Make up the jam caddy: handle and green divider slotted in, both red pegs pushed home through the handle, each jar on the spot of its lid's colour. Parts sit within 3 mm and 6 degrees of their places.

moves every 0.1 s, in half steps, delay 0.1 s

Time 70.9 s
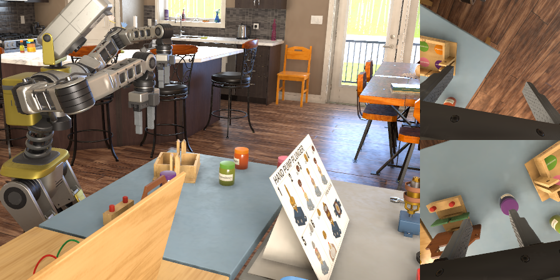C517 R448603609500600500545500589059e410564549 L453587736500600499511501599110e396546779

R499502445500538500486 L500500551
R497502445498538500500 L499500525
R497502447498536500500
R499502447500536500500 L500500502
R499502445500536500500e465502479
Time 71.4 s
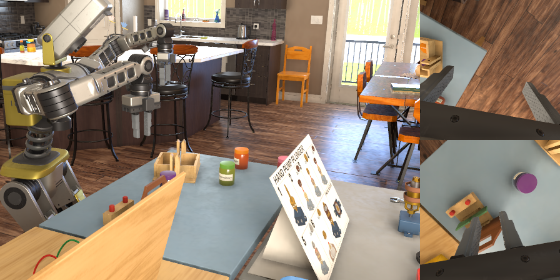C517 R448603595500600500573500569030e401565542 L453587748500600499511501599110e393553783

R497502445500536500500e465500481
R497500447500536500500e466500482
R497500447500538500500
R499500447500538500500
R497504447500536500500
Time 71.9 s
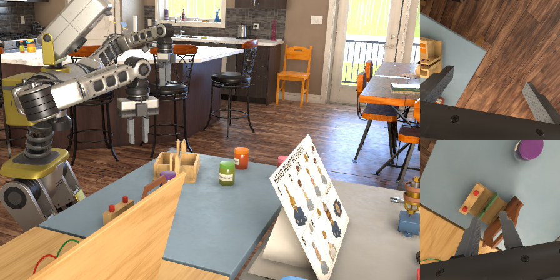C517 R447604580500600500592500540030e392566537 L453587748500600500511500599110e393553783

R498506449500536500500
R499510455500536500500
R499518464498536500500
R499526474498536500500
R500532480500538500500
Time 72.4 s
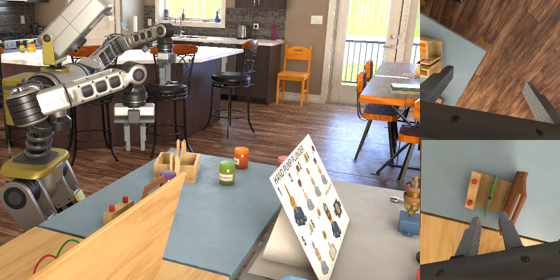C517 R447606567500600500600500506030e385568534 L453587748500600500511500599110e393553782

R500540488500538500500
R501548494500536500500
R500550498500534500500
R500546500500532500500
R500534500500524500500
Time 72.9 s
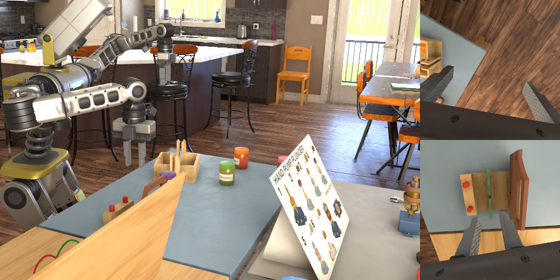C517 R447618564500600500596500472030e383572533 L453587748500600500511500599110e393553782

R500522500500516500500
R500512500
hold
hold
hold
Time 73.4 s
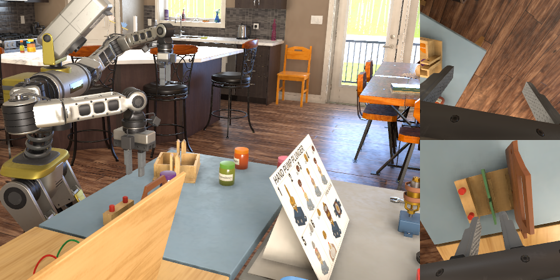C517 R447623564500600500592500460030e382573533 L453587748500600500511500599110e393553782

R500512500
R500530500
R498554500
R500570502500502498497
R500574502e502512500
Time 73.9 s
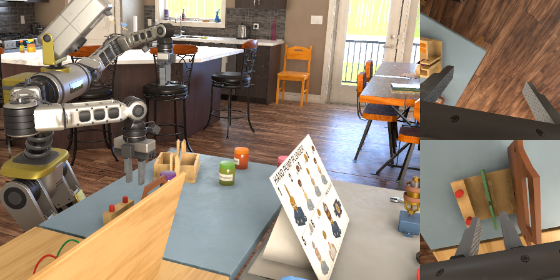C517 R447631565500600500592500460030e382575532 L453587748500600500511500599110e393553782

R500572502500500500495e504510501
R500564500
R500556500
R500542500
R500530500
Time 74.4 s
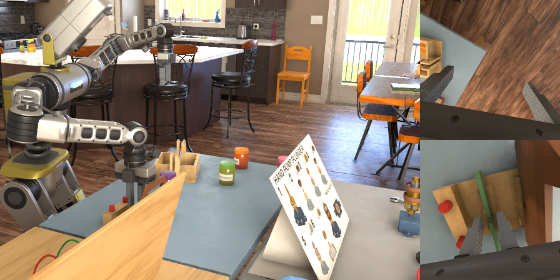C517 R447649565500600500591500459023e384579533 L453587748500600500511500599110e393553783

R500514500
R500504500
R500500500
R500500500500500500493
hold
hold
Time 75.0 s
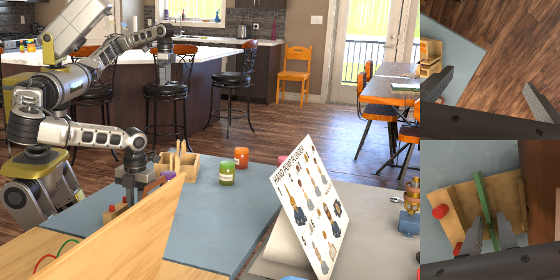C517 R447652565500600500591500459018e384580533 L453587748500600500511500599110e393553783

hold
R500500500500500500484
hold
hold
hold
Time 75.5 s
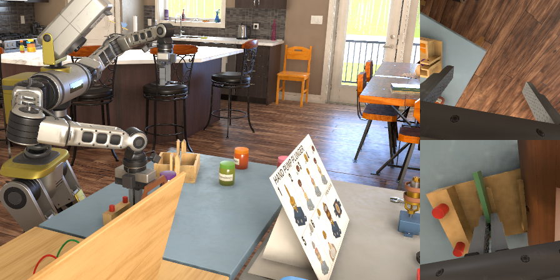C517 R447652565500600500591500459005e384580533 L453587748500600500511500599110e393553783

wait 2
R500482500
R500460500
R501432504
R502412512500502500500
R509408533500510500500
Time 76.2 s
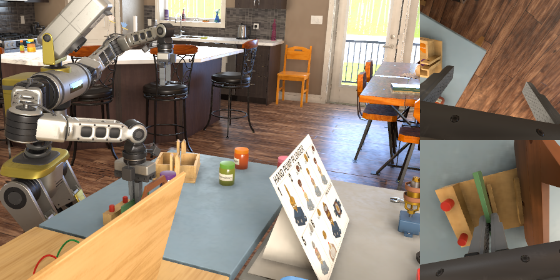C517 R447644565500600500591500459005e383578533 L453587748500600500511500599110e393553783

R514420558500516500500
R519444584500524500500e558478523
R522468600500528502500e572476532
R524480609500530502500
R527484611500532500500
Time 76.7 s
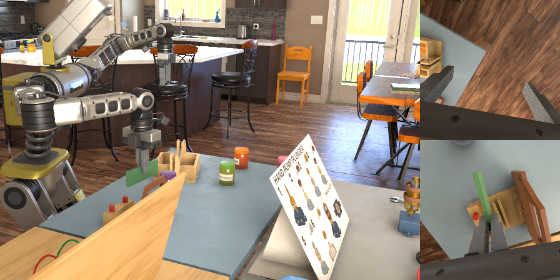C517 R451625582500600500583500444005e394572537 L453587748500600500511500599110e393553783

R526486609502532498500
R524486609502532500500
R524486609502532500500
R526486609500532500500
R526486609500532500500
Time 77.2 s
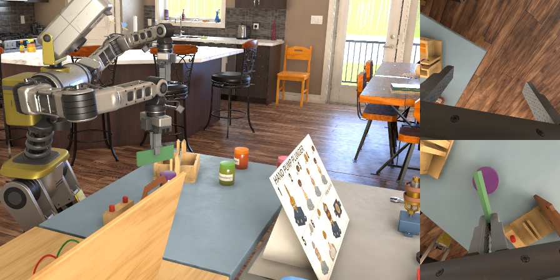C517 R457622612500600500563500422005e416569553 L453587748500600500511500599110e393553782

R526484609502530498500e554482585
R524484609502530498500e547482588
R524486609500532500500e542486598
R526486609500532500500e535488603
R526490607500532498500
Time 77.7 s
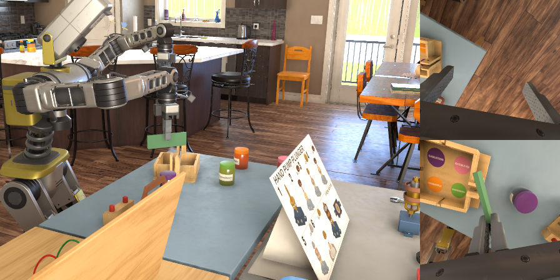C517 R464618642500600500538500407005e430565578 L453587748500600500511500599110e393553782

R523506602502534498500
R521526594502536500500
R518552570502536500500
R514570546500534500500
R506566521500526498500
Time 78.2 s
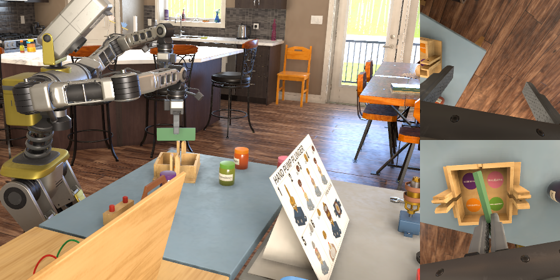C517 R470622667500600500506500400005e435567604 L453587748500600500511500599110e393553782

R502548508502516498500
R500524500502508500500
R500508498
R502502500
hold
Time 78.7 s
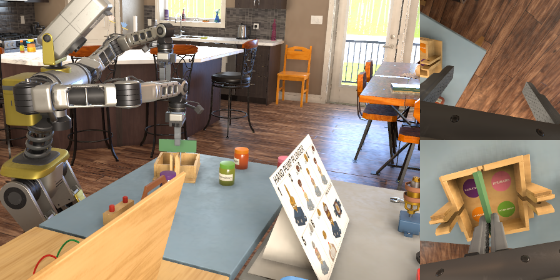C517 R471632670500600500492500400005e436573607 L453587748500600500511500599110e393553782

R500500500
R500502500
R500514500
R500526500
R500532500
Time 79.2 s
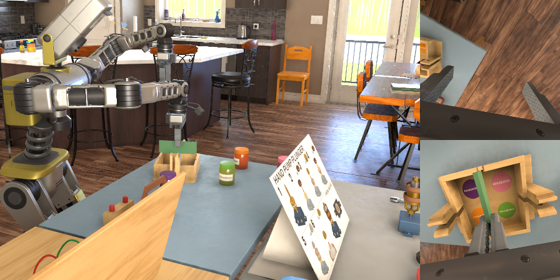C517 R471635670500600500492500400005e436573607 L453587748500600500511500599110e393553782

R500534500
R500536500
R500540500
R498544500
R500544500500500498500
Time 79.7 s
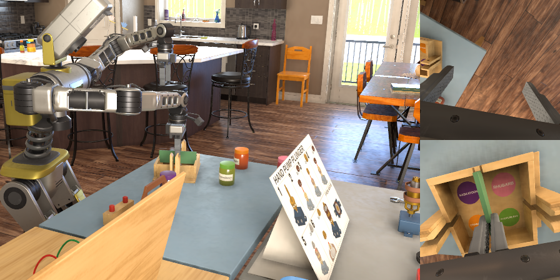C517 R471645670500600500492500400005e436578608 L453587748500600500511500599110e393553782

R500536500
R500524500
R500512500
hold
hold
R500502500500500500517
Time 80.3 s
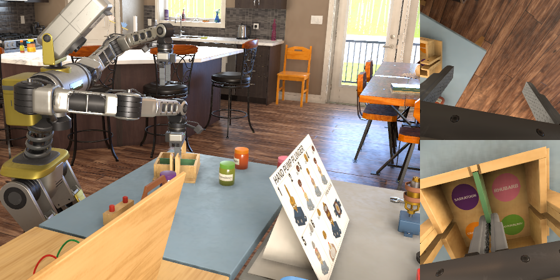C517 R471651670500600500492500400005e435582609 L453587748500600500511500599110e393553782

hold
hold
hold
R500490498
R502476498
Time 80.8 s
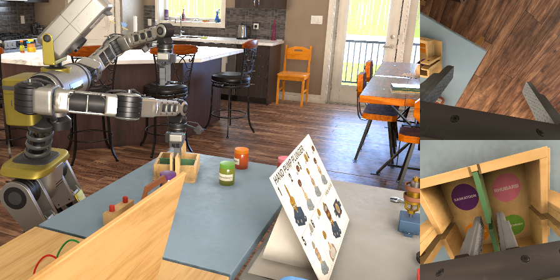C517 R471652670500600500492500400022e435583609 L453587748500600500511500599110e393553782

R502454498
R500428498
R497420484500494500500
R496432462500488500500
R495454436500480502504
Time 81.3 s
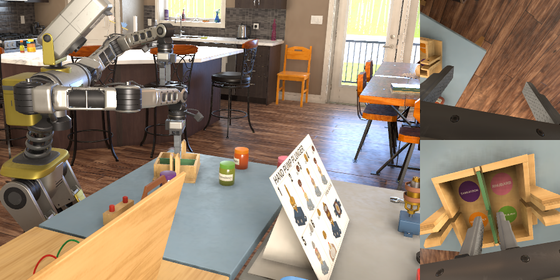C517 R471638669501600500494500400022e436575606 L453587748500600500511500599110e393553782

R492472412498472502500
R491482398498468500505
R491484396500468500500
R491484396500466500500
R491486394500466502500
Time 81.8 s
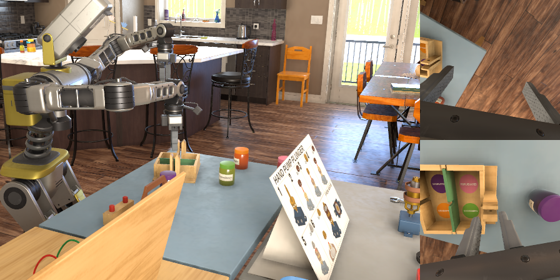C517 R469629646501600500519500402029e433570583 L453587748500600500511500599110e393553782

R491486394498468502504
R491486396498468500500
R491484396500466500500
R491484396500466500500
R491484396498466500500e446492437
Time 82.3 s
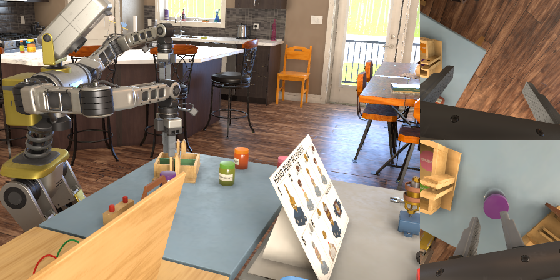C517 R466625617501600500548500413033e421569560 L453587748500600500511500599110e393553783

R491486396498466500500e446492444
R491486394500468502500
R491486394500468502500
R493484395500466500500
R491484396498466500500
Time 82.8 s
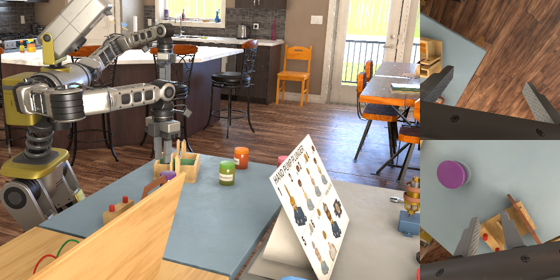C517 R464621589500600501573500431033e406569545 L453587748500600500511500599110e393553783

R491484398498468500500
R492486402498468500500
R493488418500474500500
R494492442500482500500
R498496468500490500500
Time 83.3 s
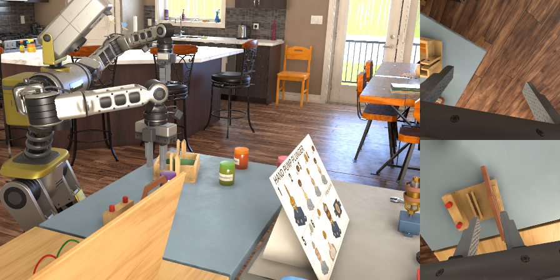C517 R462617562500600500589500455033e394570537 L453587748500600500511500599110e393553783

R500498488
R500500498498498500500
R500500500
hold
R500508500
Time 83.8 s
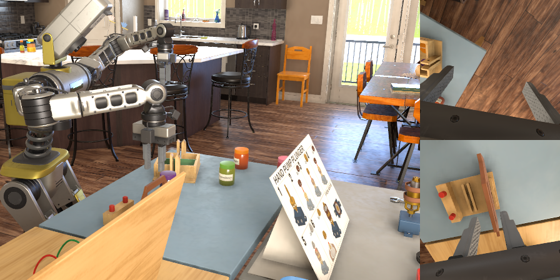C517 R461616558500600500592500460033e393570537 L453587748500600500511500599110e393553783

R500524500
R500540500500500500494
R500554500
R500554500e498512498
R500540500e500504500
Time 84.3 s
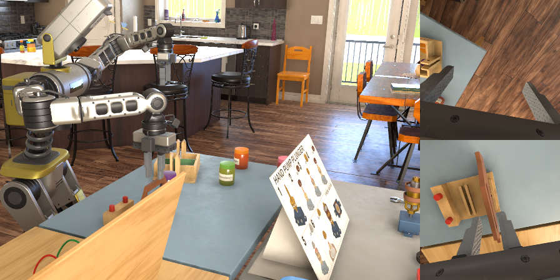C517 R461624558500600500592500460027e393572537 L453587748500600500511500599110e393553783

R500522500
R500510500
hold
hold
R500500500500500500491
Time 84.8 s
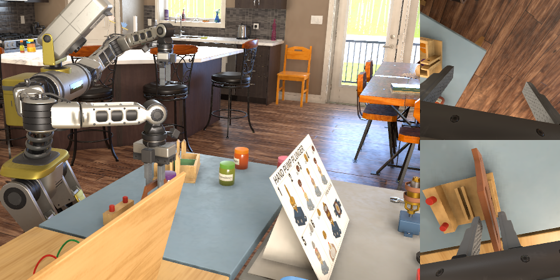C517 R461630558500600500592500460027e393573536 L453587748500600500511500599110e393553782

hold
hold
hold
R500500500500500500482
hold
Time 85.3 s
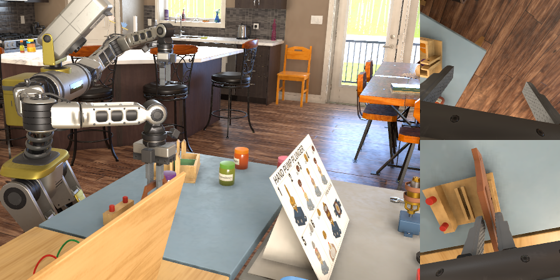C517 R461630558500600500592500460008e393573536 L453587748500600500511500599110e393553782

hold
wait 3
R500482500
R500462502
R502432510
R502414522
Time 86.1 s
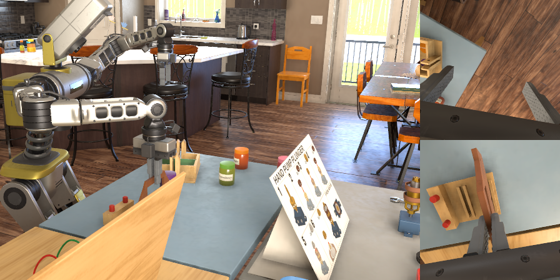C517 R461625558500600500592500460007e393572536 L453587748500600500511500599110e393553782

R504416548500496500500
R505430575500494500500
R509450596500492500500
R509468606500492500500
R510478608500492500500e551476539
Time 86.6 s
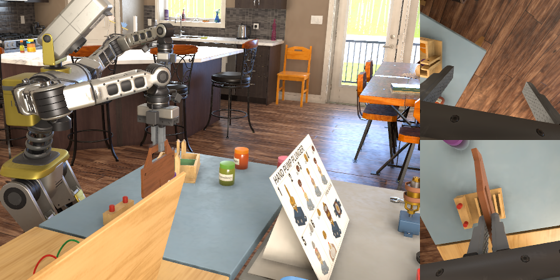C517 R463607576500600500593500464007e400566541 L453587748500600500511500599110e393553782

R508480609500492500500
R508478609500490500500
R510478610502490500500
R510478610502492500500
R510478608500492500500
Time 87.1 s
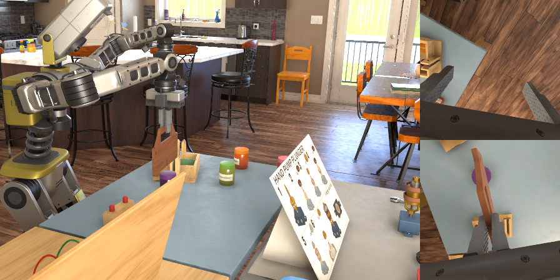C517 R465601606500600500596500472007e414560554 L453587748500600500511500599110e393553783

R510478608500492500500
R510478608502492500500e541476579
R508478609502490500500
R508478609500490498500
R510478610500492498500
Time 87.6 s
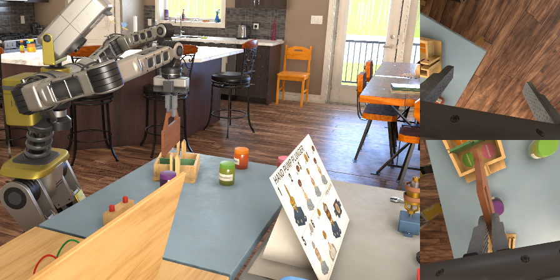C517 R468595635500600500598500480007e426554575 L453587748500600500511500599110e393553782

R510480610500492500500
R509482606502492500500
R509488602502492500500
R507510584500490498500
R506534560500490498500
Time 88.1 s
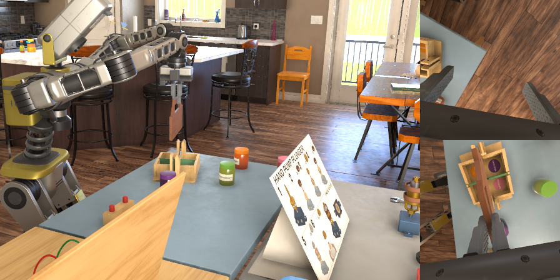C517 R470591664500600500599500488007e431551603 L453587748500600500511500599110e393553782

R504544532
R502538512502496500500
R501522504
hold
hold
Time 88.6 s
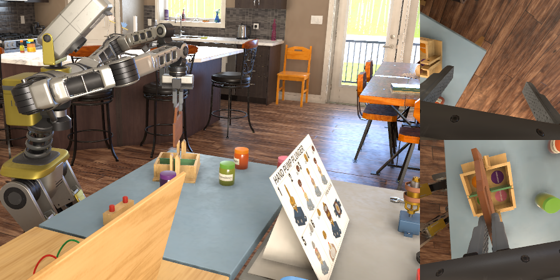C517 R471600670500600500600500492007e433556610 L453587748500600500511500599110e393553782

hold
R500514500
R500528500
R500534500
R500532498
R498536500
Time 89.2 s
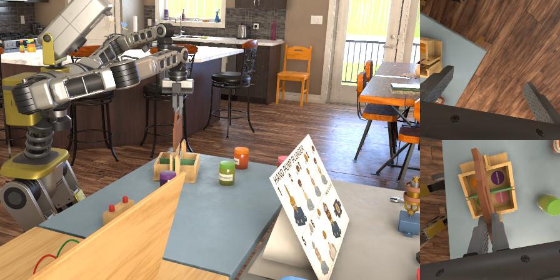C517 R471604670500600500600500492007e433558609 L453587748500600500511500599110e393553782

R500540500
R500548500
R500554500
R500554500
R500550500
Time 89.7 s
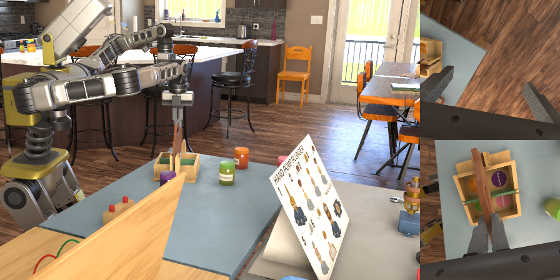C517 R471617670500600500600500492007e435564608 L453587748500600500511500599110e393553782

R500546500
R500542500
R500534500
R500522500
R500510500
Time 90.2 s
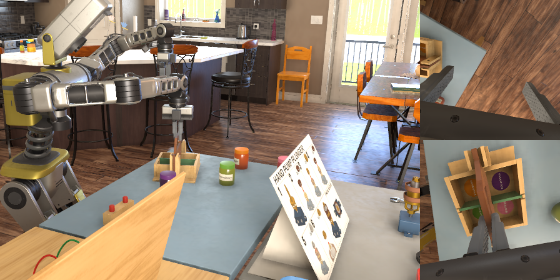C517 R471629670500600500600500492007e435570607 L453587748500600500511500599110e393553782

hold
R500502500
hold
R500502500498500500519
hold
R500502500500500500500
hold
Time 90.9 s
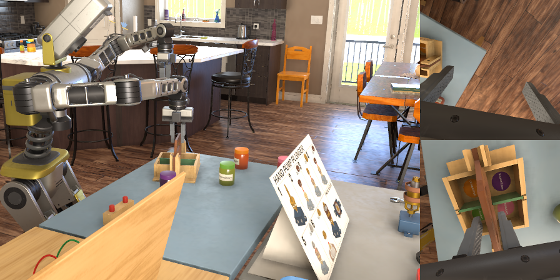C517 R471630670500600500600500492026e435571608 L453587748500600500511500599110e393553782

R500496498
R500484500
R500466500
R499444494
R495434485504498501500
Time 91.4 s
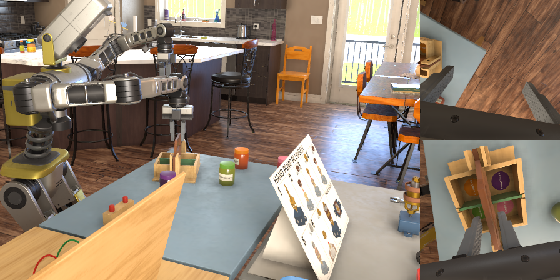C517 R471627670500600500600500492026e435569608 L453587748500600500511500599110e393553782

R487450464511492504500
R478478443515488505504
R472502422520484506500
R465516409522482508500
R462520404524480507500e461530371
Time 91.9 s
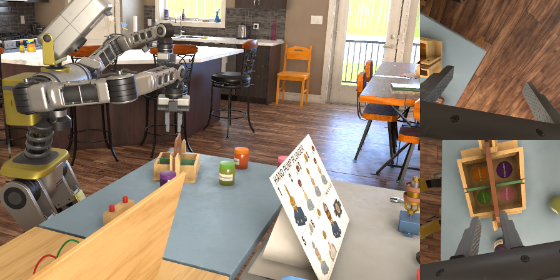C517 R467617659497599511600503501030e434566589 L453587748500600500511500599110e393553782

R462520404526480507505
R462520404526480509500
R462520404524480509500
R464520403524480509500
R464520401524480509500
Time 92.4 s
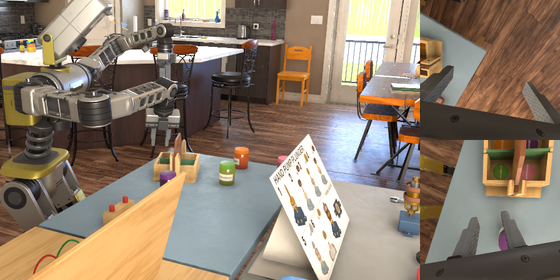C517 R456622632487594532598507520035e420576558 L453587748500600500511500599110e393553783

R462520402524480507500
R462518402524480507500
R462518402524480507500
R462518402524480507500
R462518402524480507500e447504472
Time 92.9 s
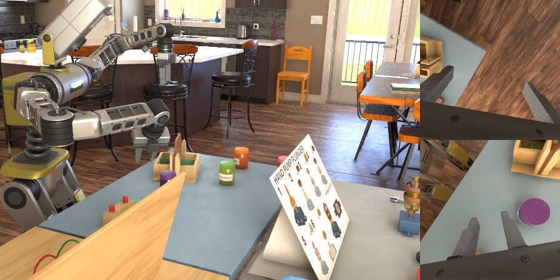C517 R446627606473583549592506539035e400584541 L453587748500600500511500599110e393553783

R462518404524480507500
R466520415524482507500
R473526430522482506500
R483532457515486505500
R490532482509490504500
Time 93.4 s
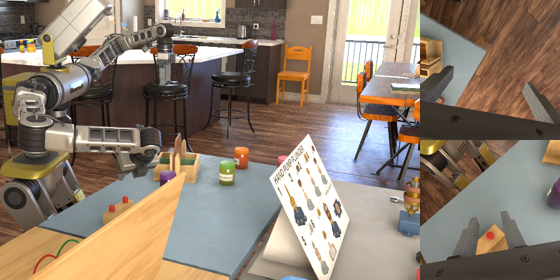C517 R437633582459568561583501555035e389586535 L453587748500600500511500599110e393553783

R497520496505494503500
hold
hold
hold
R500514500
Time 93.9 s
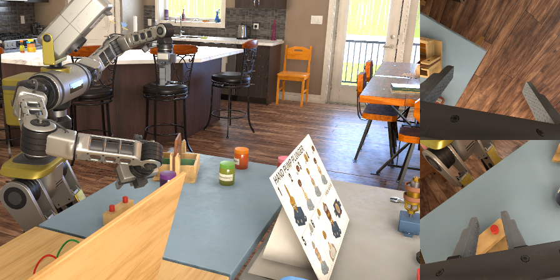C517 R436637579455564562581500559035e390588536 L453587748500600500511500599110e393553782

R500528500500500500495
R500540500
R500546500
R498542500
R500528500
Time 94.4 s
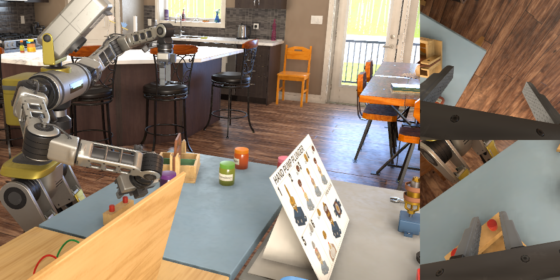C517 R436646579454564562581500559030e391591537 L453587748500600500511500599110e393553782

R500514500
hold
hold
R500500500500500500494
hold
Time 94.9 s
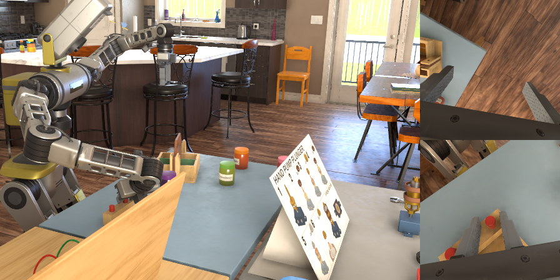C517 R436649580455564562581500559030e392593538 L453587748500600500511500599110e393553782

hold
hold
R500500500500500500476
hold
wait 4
R500482500
